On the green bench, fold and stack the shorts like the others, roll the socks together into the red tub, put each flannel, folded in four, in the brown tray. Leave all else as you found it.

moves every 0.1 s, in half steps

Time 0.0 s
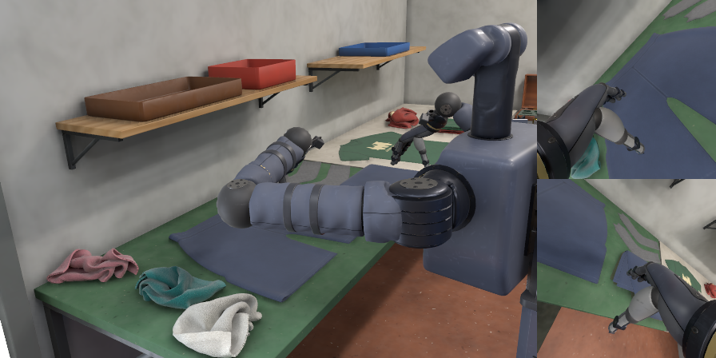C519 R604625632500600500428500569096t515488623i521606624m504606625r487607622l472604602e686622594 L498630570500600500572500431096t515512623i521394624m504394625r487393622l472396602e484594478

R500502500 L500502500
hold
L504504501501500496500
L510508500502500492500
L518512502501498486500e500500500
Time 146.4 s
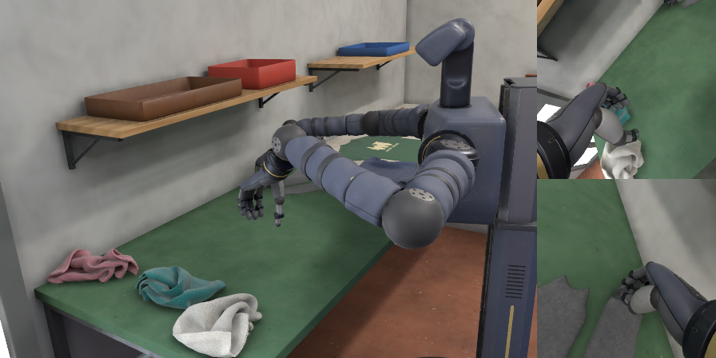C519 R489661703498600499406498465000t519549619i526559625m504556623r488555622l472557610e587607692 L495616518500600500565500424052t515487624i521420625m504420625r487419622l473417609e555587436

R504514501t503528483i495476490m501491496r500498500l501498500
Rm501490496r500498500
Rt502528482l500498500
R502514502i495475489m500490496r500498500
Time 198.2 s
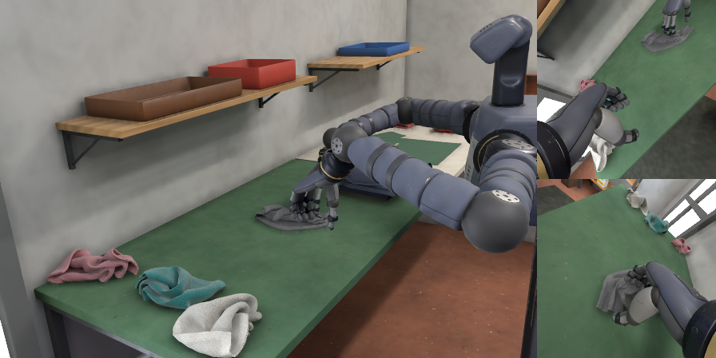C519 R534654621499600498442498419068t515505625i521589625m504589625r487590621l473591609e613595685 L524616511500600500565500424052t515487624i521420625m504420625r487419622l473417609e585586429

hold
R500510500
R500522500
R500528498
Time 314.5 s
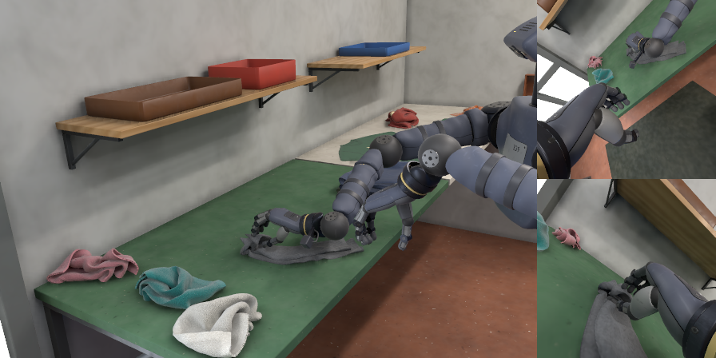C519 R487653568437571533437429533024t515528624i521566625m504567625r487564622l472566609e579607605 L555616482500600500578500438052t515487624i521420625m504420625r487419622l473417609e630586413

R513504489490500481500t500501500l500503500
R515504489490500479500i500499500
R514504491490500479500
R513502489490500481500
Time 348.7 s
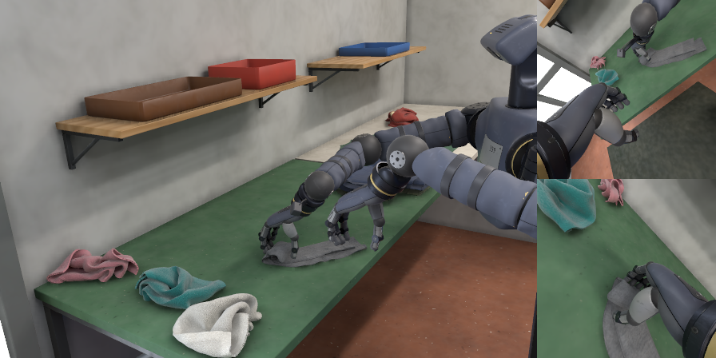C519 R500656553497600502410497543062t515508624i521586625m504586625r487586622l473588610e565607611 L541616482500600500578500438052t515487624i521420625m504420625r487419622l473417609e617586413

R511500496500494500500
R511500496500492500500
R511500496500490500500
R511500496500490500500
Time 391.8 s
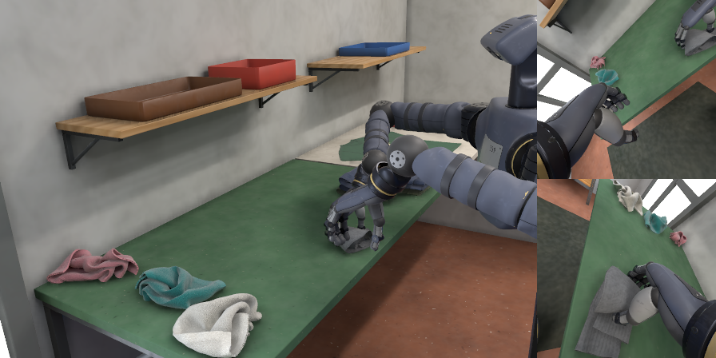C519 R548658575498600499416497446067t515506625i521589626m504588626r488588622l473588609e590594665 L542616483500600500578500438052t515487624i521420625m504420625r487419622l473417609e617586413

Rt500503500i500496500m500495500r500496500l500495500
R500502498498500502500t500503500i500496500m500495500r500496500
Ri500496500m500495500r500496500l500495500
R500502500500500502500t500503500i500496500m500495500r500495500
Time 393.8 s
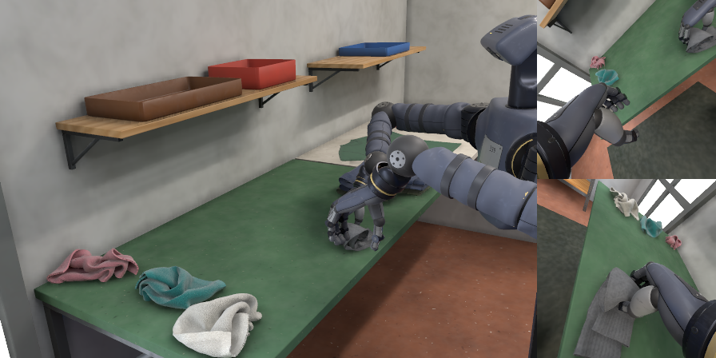C519 R548658575493600495416491446018t516529625i521563625m504563625r488562622l472564609e591595667 L542616483500600500578500438052t515487624i521420625m504420625r487419622l473417609e617586413

Rt503532486i500482494m500489496r500494500l500494500
Rt502524490i499485495m500492497
Rt501520493i499488496m501494498
Rt501516494i499489496m501495498
Rt500513496i500491498m501495499r500497500l501499500
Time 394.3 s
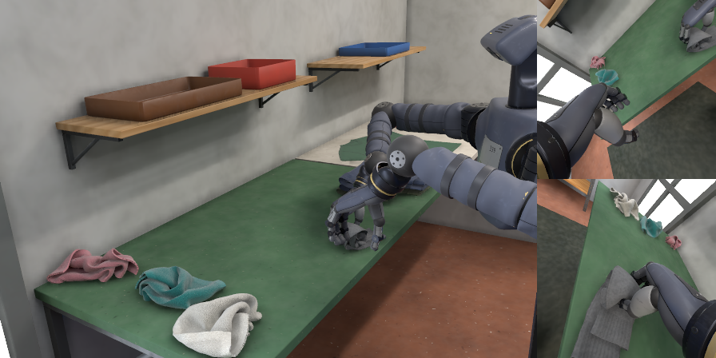C519 R548658575493600495416491446011t516534623i521561625m504560625r488558622l472558609e591595667 L542616483500600500578500438052t515487624i521420625m504420625r487419622l473417609e617586413

R492500498499500504500t500509497i500493498m500496499
R485494495496502509500t500506499i500494499m500497500
R481492494493504513500t499505499i500495499m500497499l500499500
R479492493491504512500t499504499i500496499m500498499r500498499
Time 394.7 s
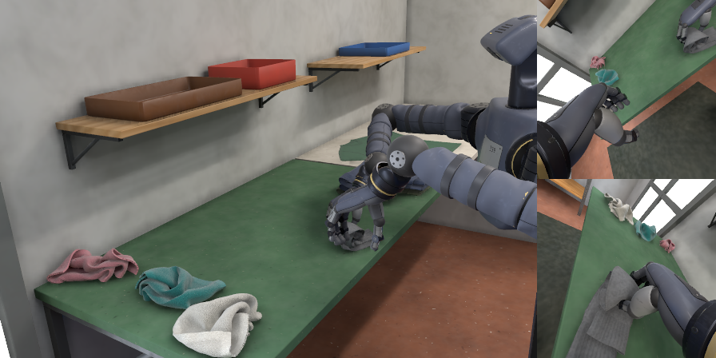C519 R545657574486599492416484448014t516531624i521561626m504560626r487556622l473557609e592597667 L541616483500600500578500438052t515487624i521420625m504420625r487419622l473417609e617586413

R477494493493502513500t499504499r500498499
R475496490493502513500t499504499i500497499l500499500
R474500490493504511500t499503500
R468502489494504509500
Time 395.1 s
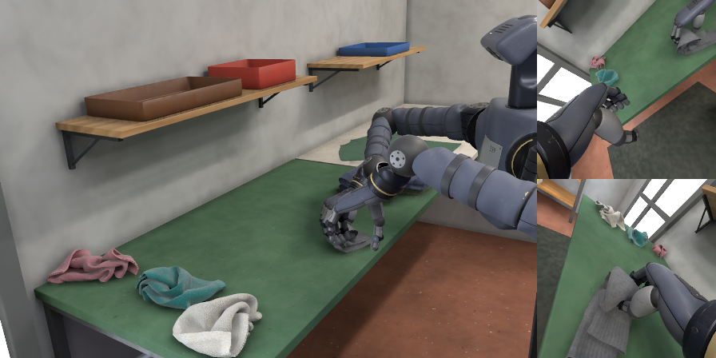C519 R539655572478597487417474451015t516530625i521561626m504560625r487555622l472556609e592600667 L542616483500600500578500438052t515487624i521420625m504420625r487419622l473417609e617586413

R462502487496504509500e485500486
R460502485496504509500m500499500
R456502484496504509500
R453502483496506509500
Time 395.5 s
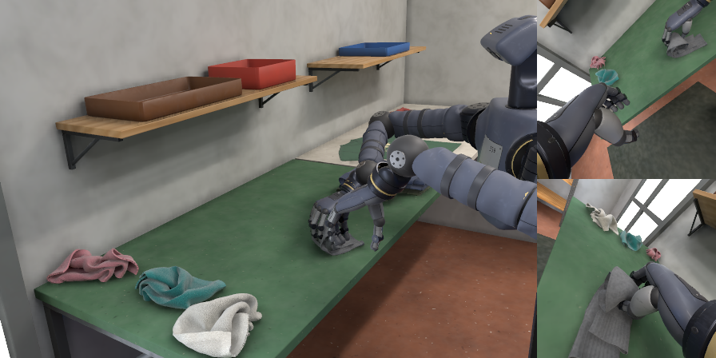C519 R530655568471595485417468455015t516530625i521561625m504560625r487555622l473556609e588602663 L542616482500600500578500438052t515487624i521420625m504420625r487419622l473417609e617587413

R451502483496506509500m500498500r500498500
R451504483496504509500
R453504483496504509500
R454502484496504509500
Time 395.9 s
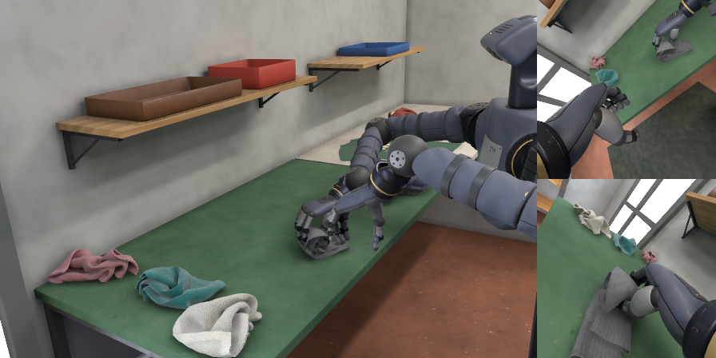C519 R520655565465592484418462458015t515530625i521561625m504559626r487554622l473556609e585606658 L541616483500600500578500438052t515487624i521420625m504420625r487419622l473417609e617587413

R458502485496504509500l500499500e486508480
R462502485496504509500e487506483
R468502489496504509500e489508483
R472502490496504509500
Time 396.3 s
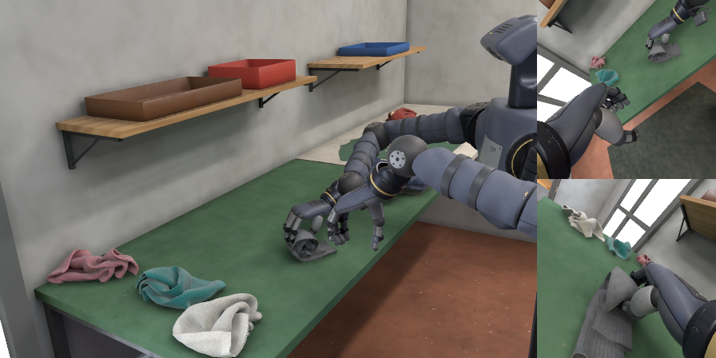C519 R511655562458589482419455462015t515530625i521561625m504559626r487554622l472555609e582609654 L541616482500600500578500438052t515487624i521420625m504420625r487419622l473417609e617586413

R477502493496504509500
R483504492496504507500
R489504495496504507500
R491502496496504507500
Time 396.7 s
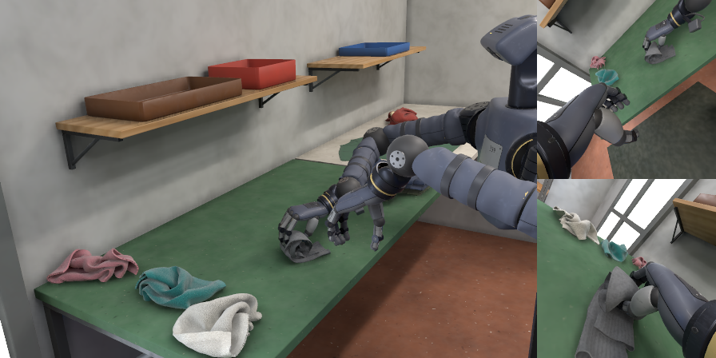C519 R507655561453586481421449466015t515530625i521561625m504559626r487554622l472555609e582613652 L541616482500600500578500438052t515487624i521420625m504420625r487419622l473417609e617586413

R496506499496502507500
R502510500496502509500
R506512501496502507500
hold
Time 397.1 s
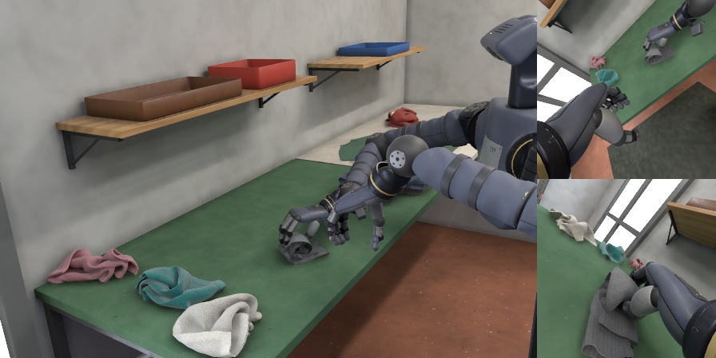C519 R508656561448583479423444468015t515530625i521561625m504559626r487554622l472555609e583617652 L541616483500600500578500438052t515487624i521420625m504420625r487419622l473417609e617586413

hold
hold
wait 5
R500500500502496492500
R502498502505494485500t500503499i500499500m500500499r500502500l500503500
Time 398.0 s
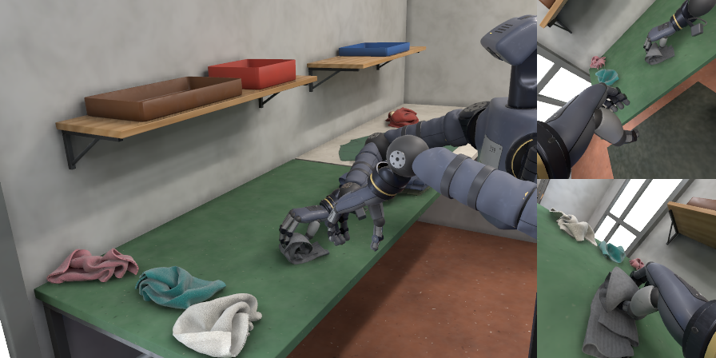C519 R508656561450584479423446467015t515530625i521561625m504559626r487554622l472555609e583616652 L541616483500600500578500438052t515487624i521420625m504420625r487419622l473417609e617586413

R503496503508496481500t500498499i500504500m500506499r500509500l500510500
R506498501508500481500t500500499i500502500m500505499r501508499l500509500
R506498501508500481500t500493500i500509500m500511500r501513499l500512500
R504496501508500481500t500497500i499505500m500504501r500507500l500507500e483450494
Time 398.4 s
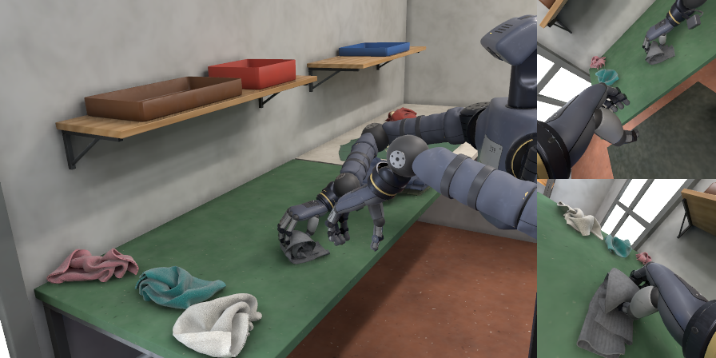C519 R509656561462591483417459463023t515527625i521565626m504565625r488563621l472565609e580608651 L541616482500600500578500438052t515487624i521420625m504420625r487419622l473417609e617586413

R504494501508500483500t500490499i499511499m500509500r500511500l500511500
R506494501505500485500t500497500i500502500m500501500r500503500l500505500
R505496503505500485500t500493500i500507500m500507500r500508500l500509500
R505496503507500485500t500498500i500502500m500504500r500504500l500505500
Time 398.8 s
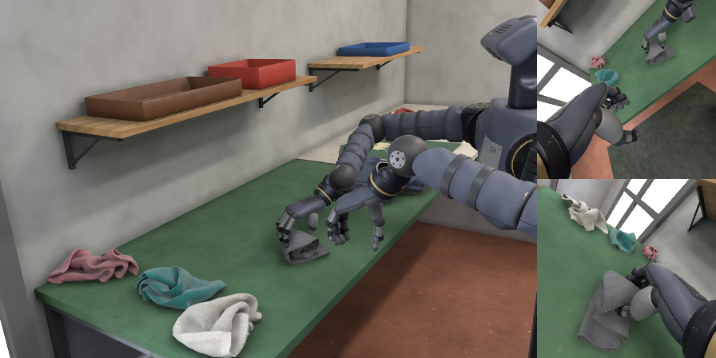C519 R511654562473596488413471461037t515520624i521573626m504572625r488572622l472574609e578601650 L541616482500600500578500438052t515487624i521420625m504420625r487419622l473417609e617587413

R506496501507500485500t500494500i500507500m500508500r500508500l500508500
R508496502505500487500t500498500i500502500m500503500r500503500l500502500
R508494502505500489500t500493500i500506500m500507500r500507500l501505500e494466492
R508494502505500489500t500497500i500502500m500503500r500503500l500503500 Le498496502
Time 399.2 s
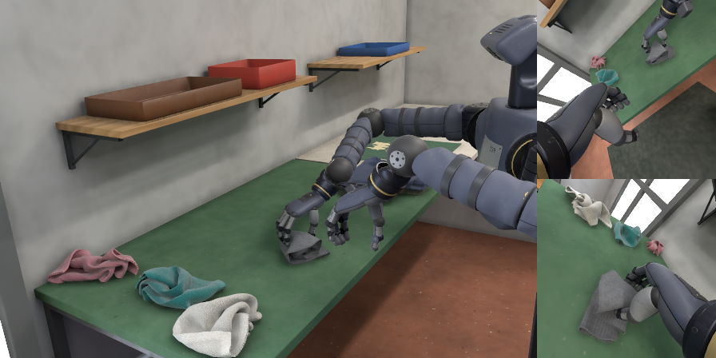C519 R513653563483598492410481461048t515515624i521579626m504579626r488579622l472581609e576595649 L541616482500600500578500438052t515487624i521420625m504420625r487419622l473417609e617586413

R508494502505500489500t500493500i500507500m500507500r500507500l500507500
R509498504505500489500t500497500i500503500m500502500r500503500l500503500
R507494504504500491500t500493500i500507500m500507500r500507500l500507499
R509496504504500493500t500497500i500503500m500503500r500503500l500503500
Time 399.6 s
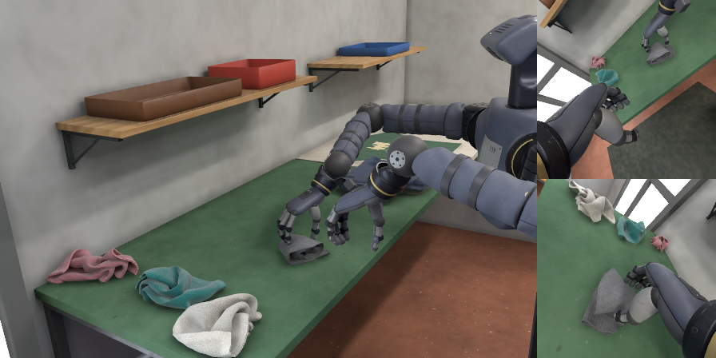C519 R515652564491599495409489460060t515509624i521585626m504585626r488585622l472588609e576592648 L541616482500600500578500438052t515487624i521420625m504420625r487419622l473417609e617586413

R509496504504500493500t500493500i500507500m500507500r500507500l500506498
R509496504504500493500t500496500i500503500m500503500r500503500l500502499
R507498504503500495500t500492500i500507500m500507500r500507500l500506498
R510498502503500497500t500496500i500504500m500504500r500504500l500503499
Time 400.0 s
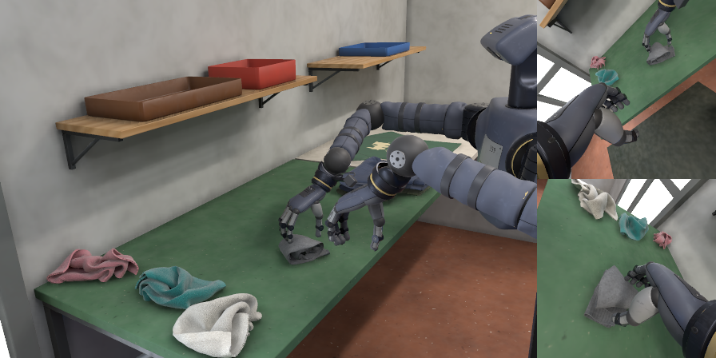C519 R517651565495600497409494460072t515503625i521590626m504590626r487591622l472592608e576589648 L541616483500600500578500438052t515487624i521420625m504420625r487419622l473417609e617586413

R511498505501500496500t500493500i500507500m500507500r500507500l500505498
R509496504
R505498503l500503499
hold
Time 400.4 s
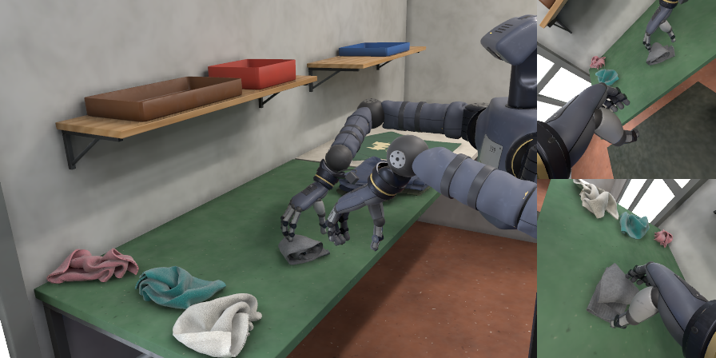C519 R519650566497600498409496460087t515496625i521598626m503598626r487598622l472598606e576589649 L542616483500600500578500438052t515487624i521420625m504420625r487419622l473417609e617586413

R500504498
hold
hold
R500502500
R502504500
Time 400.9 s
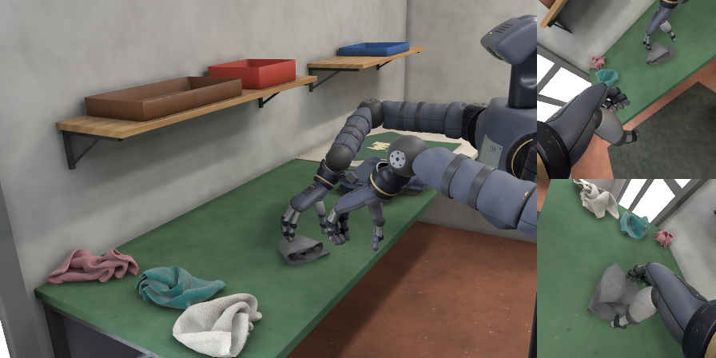C519 R519650566497600498409496460087t515495625i521598626m503598626r487598622l472597606e576589649 L541616483500600500578500438052t515487624i521420625m504420625r487419622l473417609e617586413

R503508503502498500500
R505512503
R506512501
R506512501e503492505
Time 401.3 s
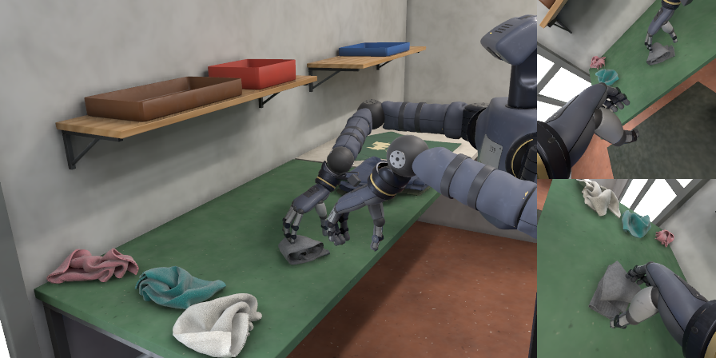C519 R520652566497600499409497459087t515495625i521598626m503598626r487598622l472597606e577590650 L541616483500600500578500438052t515487624i521420625m504420625r487419622l473417609e617586413

R505510503
R507508504
R510508502
R509506504
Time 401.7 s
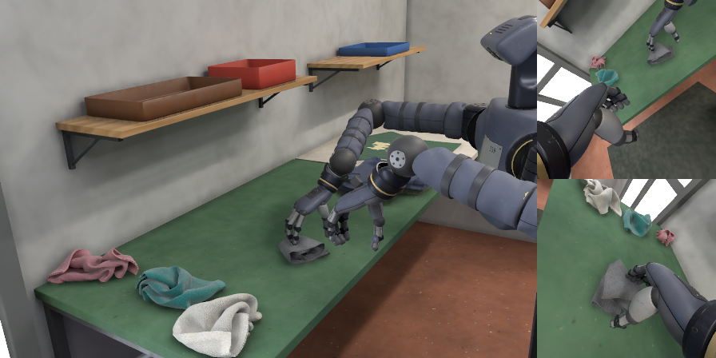C519 R522653567497600499409496459087t515495625i521598626m503598626r487598622l472597606e577589651 L541616482500600500578500438052t515487624i521420625m504420625r487419622l473417609e617587413

R509506504
R509506504
R510506502
R509504504
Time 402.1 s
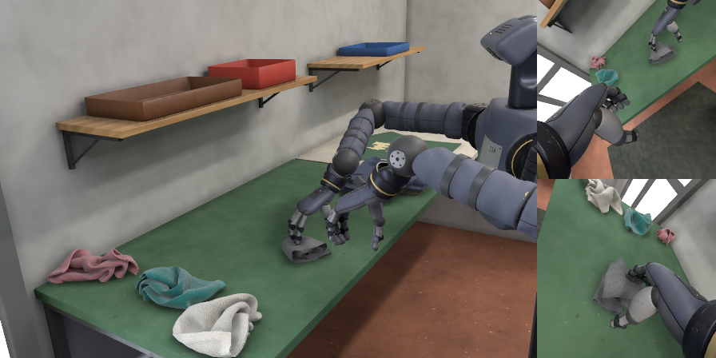C519 R524653568497600499409496459087t515495625i521598626m503598626r487598622l472597606e578590652 L541616482500600500578500438052t515487624i521420625m504420625r487419622l473417609e617587413

R509502504
R509502504
R509502504
R511504505
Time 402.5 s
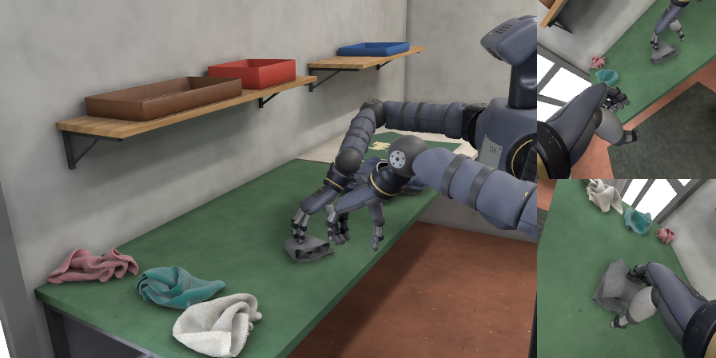C519 R526653569497600499409496459087t515495625i521598626m503598626r487598622l472597606e579590653 L541616482500600500578500438052t515487624i521420625m504420625r487419622l473417609e617587413

R511504505
R509502504i500499500
R509502504i500499499
R510502502
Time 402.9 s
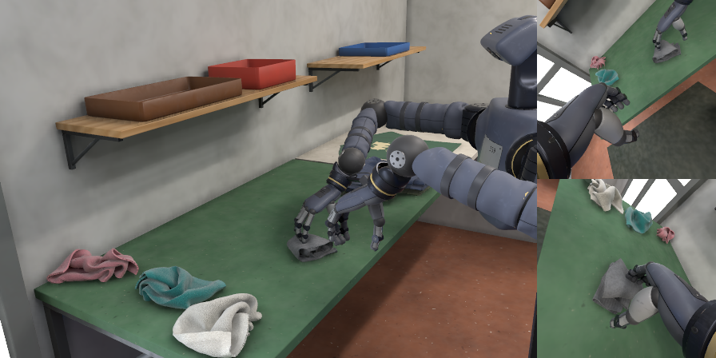C519 R528653570497600499409496459087t515495625i521598625m503598626r487598622l472597606e580590655 L541616482500600500578500438052t515487624i521420625m504420625r487419622l473417609e617587413

R510502502
R509502504
R511504505
R511504505i500500501
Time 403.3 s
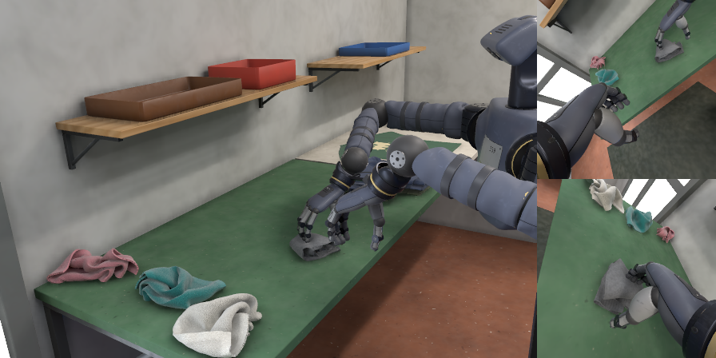C519 R531654571497600499409496459087t515495625i521598625m503598626r487598622l472597606e581590656 L541616483500600500578500438052t515487624i521420625m504420625r487419622l473417609e617587413

R509502504
R509502504
R509502504
R507504504i500499500
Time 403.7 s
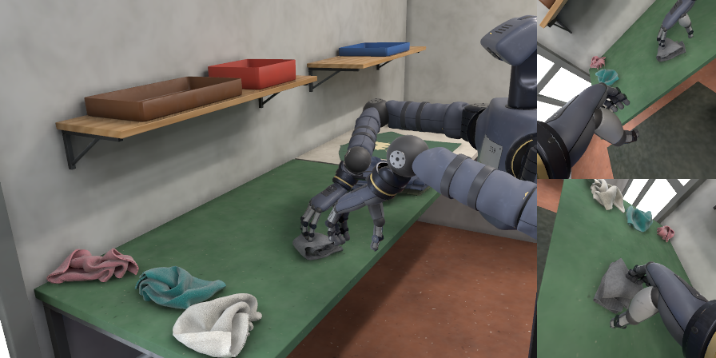C519 R533653572497600499409496459088t515495625i521598625m503598626r487598622l472597606e583590658 L541616482500600500578500438052t515487624i521420625m504420625r487419622l473417609e617587413

R504504501
hold
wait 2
R498492500t500499500i500501501m501501500r500502500l500502499
R498484500500498498500t500497500i500503501m501503500r500503500l500503498
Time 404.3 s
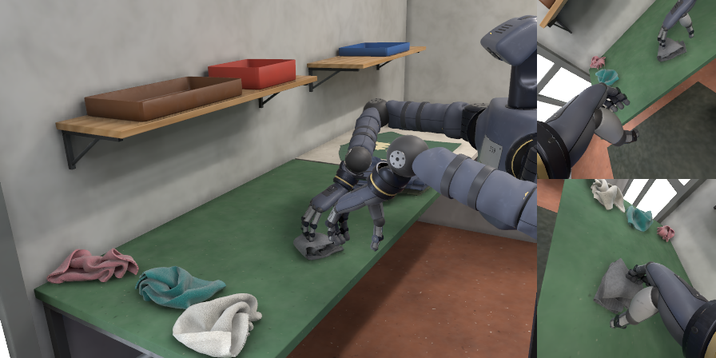C519 R533653572497600499409496459088t515495625i521599625m504598626r487599622l472598606e583590658 L541616483500600500578500438052t515487624i521420625m504420625r487419622l473417609e617587413

R498478498m500503500
R497478497t500497499i500503499m500504499r500504500l500504498e497472493
R493478496500500498500e497472495
R491480496503500497500t500497499i500505498m500504500r500504500l499506497
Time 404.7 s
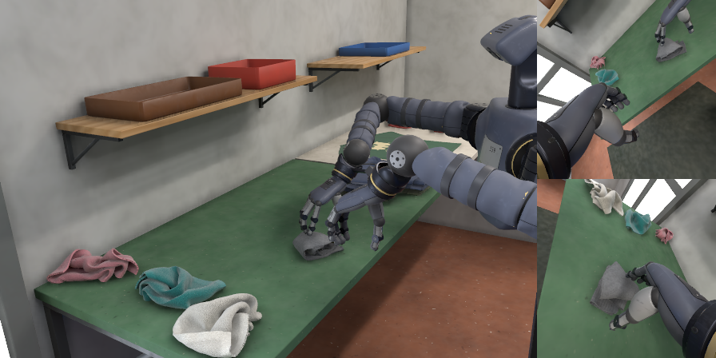C519 R532648572498600499409498458094t515492624i521600626m504602625r487603622l472600604e583586658 L541616483500600500578500438052t515487624i521420625m504420625r487419622l473417609e617586413

R488484491
R484486488500500498500t500497499i500505498r500502500
R482488488500500498500i500506498m500502500r500502500l500501499
R484492488m500501500
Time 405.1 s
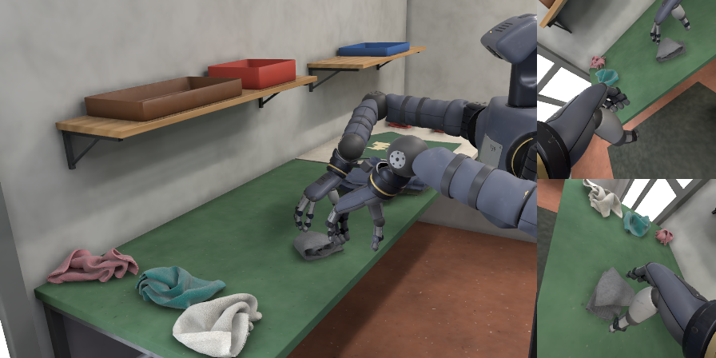C519 R529644570500600500409500458096t515489623i521601626m504605625r487606622l472604603e580584655 L541616482500600500578500438052t515487624i521420625m504420625r487419622l473417609e617586413

R492498492
hold
hold
hold
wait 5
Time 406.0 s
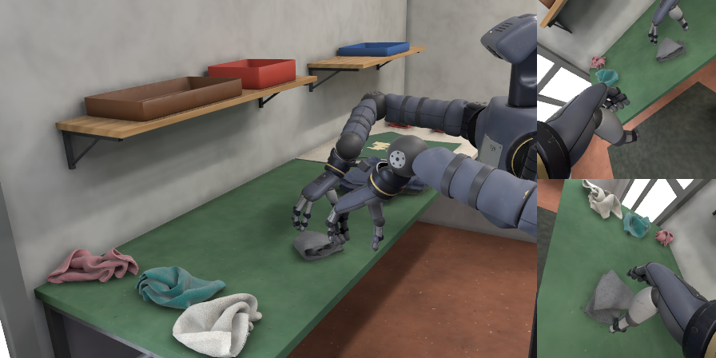C519 R528644569500600500409500458096t515488623i521604625m504606625r487607622l472602604e580584654 L541616482500600500578500438052t515487624i521420625m504420625r487419622l473417609e617586413

hold
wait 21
R492508498
R486514497
R484520497
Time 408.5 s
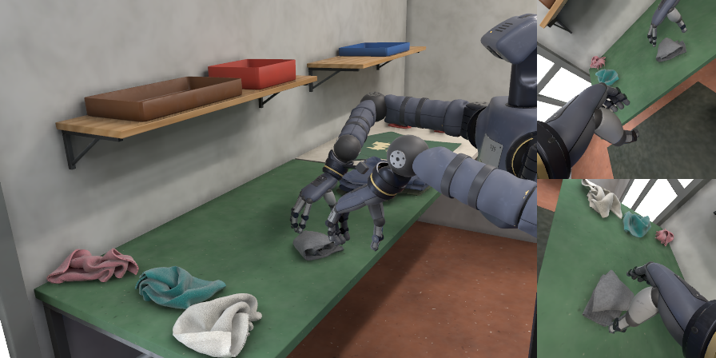C519 R526645569500600500409500458096t515488623i521604625m504606625r487607622l472602604e579584653 L542616483500600500578500438052t515487624i521420625m504420625r487419622l473417609e617586413

R487522495
R488522497
R492524498
R496528499
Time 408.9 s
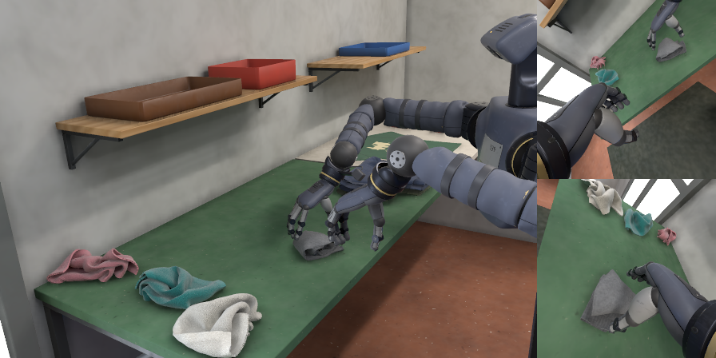C519 R524650568500600500409500458096t515488623i521605625m504606625r487607622l472602603e578587652 L542616482500600500578500438052t515487624i521420625m504420625r487419622l473417609e617586413

R498530500
R500530500
R500530498e500504500
R504526499
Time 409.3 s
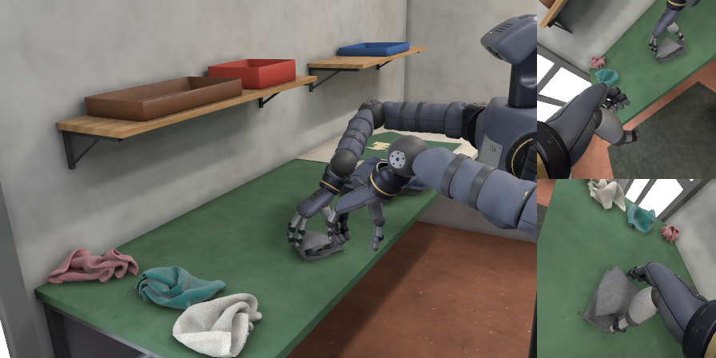C519 R524656568500600500409500458096t515488623i521605625m504606625r487607622l472602603e578590651 L542616483500600500578500438052t515487624i521420625m504420625r487419622l473417609e617586413

R506522501
R507520504
R509518504
R507512504
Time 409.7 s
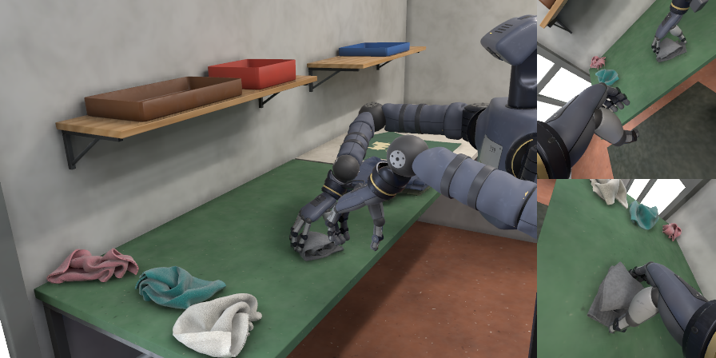C519 R526659569500600500409500458096t515488623i521605625m504606625r487607622l472603603e578592652 L541616483500600500578500438052t515487624i521420625m504420625r487419622l473417609e617586413

hold
hold
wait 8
R498506498
R498508498
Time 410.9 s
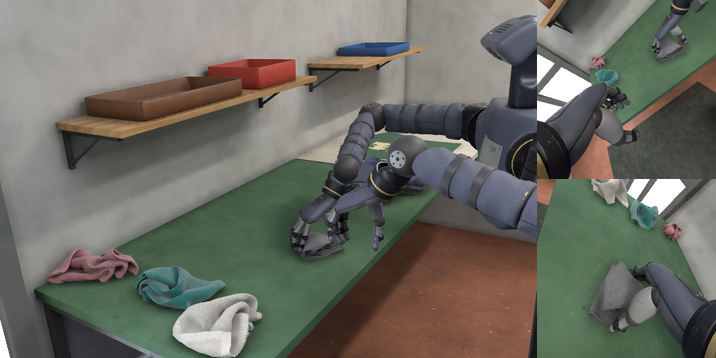C519 R526659569500600500409500458096t515488623i521605625m504606625r487607622l472603603e578592652 L542616483500600500578500438052t515487624i521420625m504420625r487419622l473417609e617586413

R500508500
R500508500
R500508500
Rt500502501i500498501m500497500r500496500l500499500
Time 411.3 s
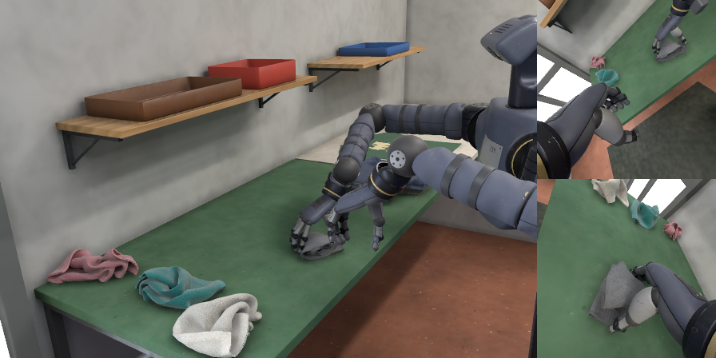C519 R526661569500600500409500458096t515488623i521605624m504606625r487607622l472603603e578593652 L542616483500600500578500438052t515487624i521420625m504420625r487419622l473417609e617586413

R500506500m500496500
Rt500505502i500495501m500495500r500496500l500498501
Rt500507502i500497501m500499500r500495500l500499501
R500506500t500519503i500493502m500497500r500495500
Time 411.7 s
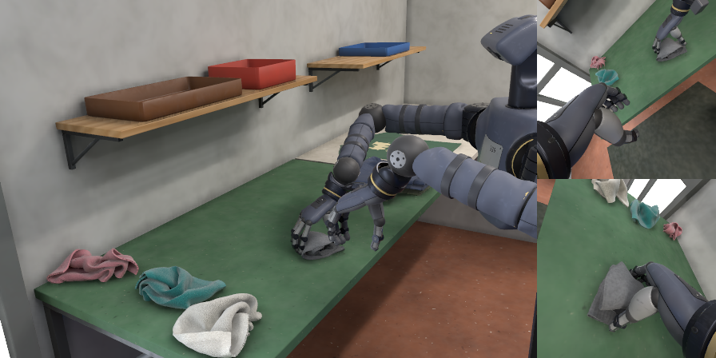C519 R526661569500600500409500458096t515491624i521602625m504602625r487601622l473599605e578593652 L542616482500600500578500438052t515487624i521420625m504420625r487419622l473417609e617586413

Rt501530503i500488503m500494501
Rt502542500i500480504m500490501
Rt503545493i500477502m500488500r500498500l500499501
R500508500t503535491i500480500m500490500r500497500l500498501
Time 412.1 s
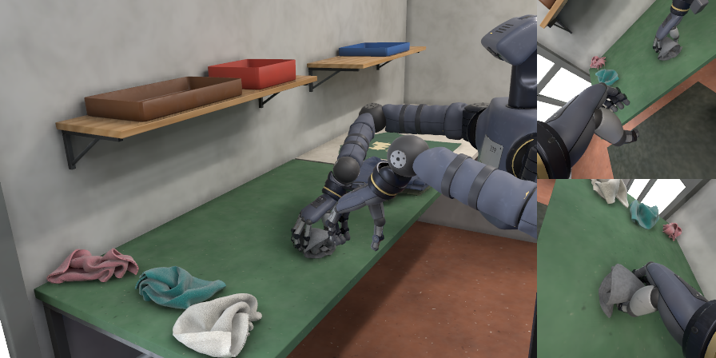C519 R526660569500600500409500458037t516536624i521584629m504591626r487598622l473599605e578593652 L542616482500600500578500438052t515487624i521420625m504420625r487419622l473417609e617586413

Rt503527486i500471493m500477497r500490500l500491504
R502506500t501513491i500480493m500482497r500490500
Rt499493501i500494497m500493499r500494500
Rt498470506i500512500m500510501r500500499l500499500
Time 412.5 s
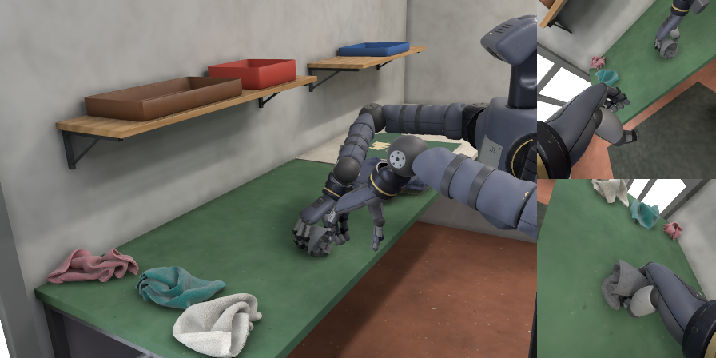C519 R526661569500600500409500458015t517543618i521571625m504575624r487588622l473590609e578593652 L542616483500600500578500438052t515487624i521420625m504420625r487419622l473417609e617586413

Rt498461506i500519501m500515502r500502500l500502499
Rt499464503i500519500m500512501r500502500
Rt499481500i500514499
Rt500495500i500504500
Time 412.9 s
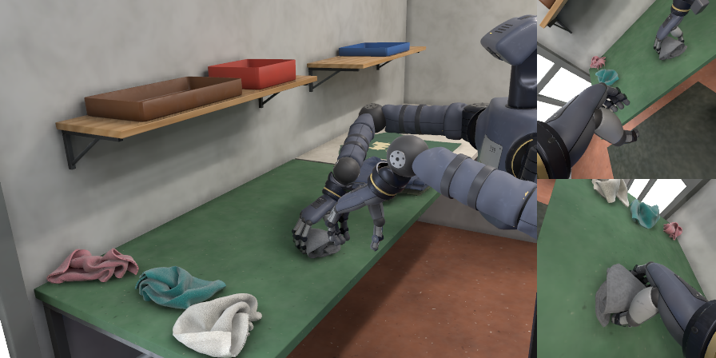C519 R526661569500600500409500458074t515502624i521593625m504590626r487590622l473589609e578593652 L541616483500600500578500438052t515487624i521420625m504420625r487419622l473417609e617586413

Rt500501500i500499500
R500504500t500505501i500497501m500499500r500495500l499499500
R500506500t501522499i500488500m500494499
Rt502538494i500480499m500489498
R500508500t503544489i500476498m500487498r500497500l499501499
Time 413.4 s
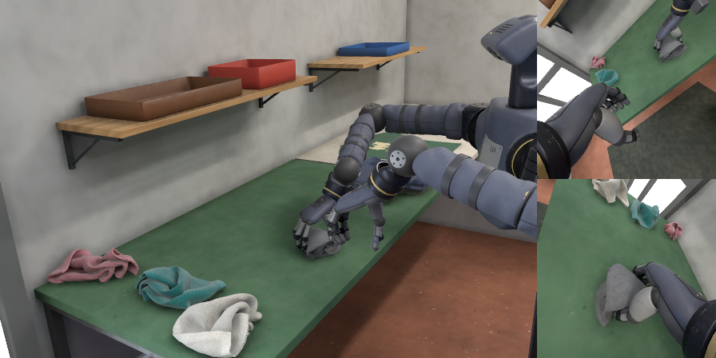C519 R526661569500600500409500458048t515520624i521581625m504585625r487586622l473584610e578593652 L542616483500600500578500438052t515487624i521420625m504420625r487419622l473417609e617586413

Rt503536488i500478496m500484498r500491500l499494499
R500506500t501515495m500486499r500485500l499488499
Rt500504499r500487500
Rt499493503i500496500m500498501r500496500l500498499
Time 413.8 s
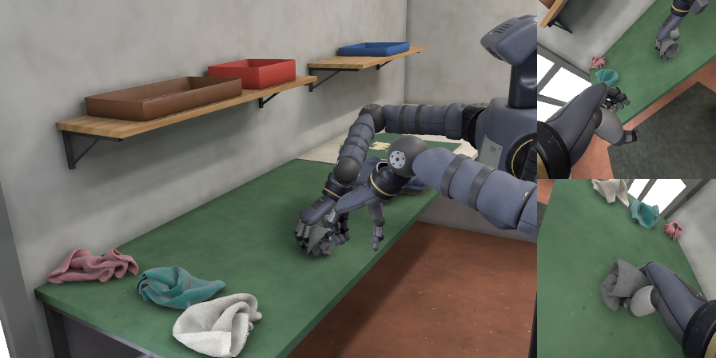C519 R526661569500600500409500458012t517542619i521569624m504570623r487573622l472573610e578594652 L541616482500600500578500438052t515487624i521420625m504420625r487419622l473417609e617586413

Rt498479505i500507502m500507502r500505500l500507500
Rt498474505i500512502m500511502r500509500l500510500
Rt499476502i500514501m500511501
Rt500482500i500513500m500508500l500503499
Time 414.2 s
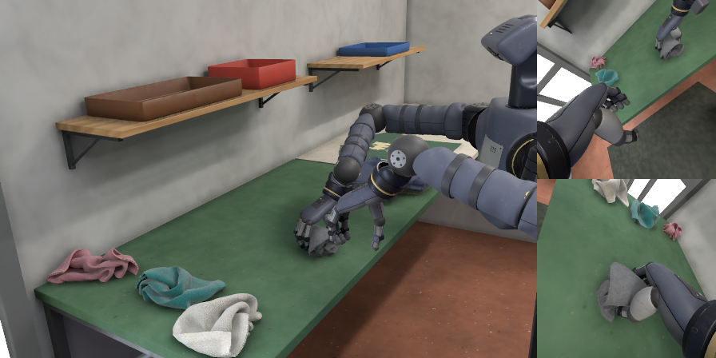C519 R526661569500600500409500458044t515518624i521576625m504578625r487580622l472582610e578593652 L542616483500600500578500438052t515487624i521420625m504420625r487419622l473417609e617586413

Rt500491500i500509500m500505500
Ri500506500
Rt500505500i500500501m500501500r500496500l500496500
Rt501524497i500488499m500495499
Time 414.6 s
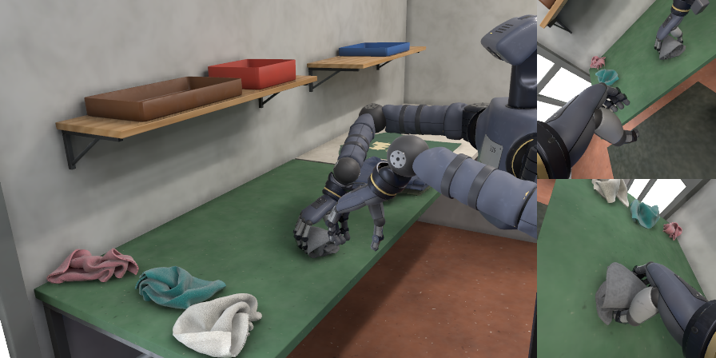C519 R526661569500600500409500458059t515509624i521584625m504582625r487580622l472582609e578593652 L542616483500600500578500438052t515487624i521420625m504420625r487419622l473417609e617586413

Rt503540490i499478497m500490498
Rt504546484i499473495m500487498r500498500
Rt504533486i499478495m500486498r500494500l500494500
Rt502515495i500485497m500489499r500491500l500491500
